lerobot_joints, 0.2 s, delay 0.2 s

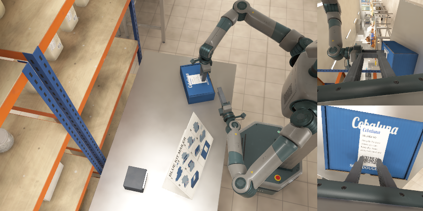R joints 100 31 -108 101 -84 76 -137, 610 -149 100, 0 0 -100, 40 -92 0, 40. L joints 50 52 -83 133 -42 -14 17, 488 -5 171, 40 -92 0, -15 -7 -99, 40. Torso joints 688. Base. Camera 564 1006 1626, 16 -49 -86, -97 -23 -5
{"right_j1.pos": 100.0, "right_j2.pos": 31.5, "right_j3.pos": -108.2, "right_j4.pos": 100.6, "right_j5.pos": -83.9, "right_j6.pos": 75.9, "right_j7.pos": -136.6, "right_grip.pos": 31, "left_j1.pos": 50.4, "left_j2.pos": 52.0, "left_j3.pos": -83.2, "left_j4.pos": 132.9, "left_j5.pos": -42.2, "left_j6.pos": -13.9, "left_j7.pos": 17.1, "left_grip.pos": 31, "t1.pos": 687.6, "forward.pos": 0.0, "left.pos": 0.0, "turn_left.pos": 0.0}

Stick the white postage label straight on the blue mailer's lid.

{"right_j1.pos": 99.4, "right_j2.pos": 31.4, "right_j3.pos": -108.4, "right_j4.pos": 100.3, "right_j5.pos": -84.4, "right_j6.pos": 75.5, "right_j7.pos": -136.7, "right_grip.pos": 31, "left_j1.pos": 50.4, "left_j2.pos": 51.9, "left_j3.pos": -83.1, "left_j4.pos": 132.8, "left_j5.pos": -42.2, "left_j6.pos": -13.8, "left_j7.pos": 17.1, "left_grip.pos": 31, "t1.pos": 687.4, "forward.pos": 0.0, "left.pos": 0.2, "turn_left.pos": 0.0}
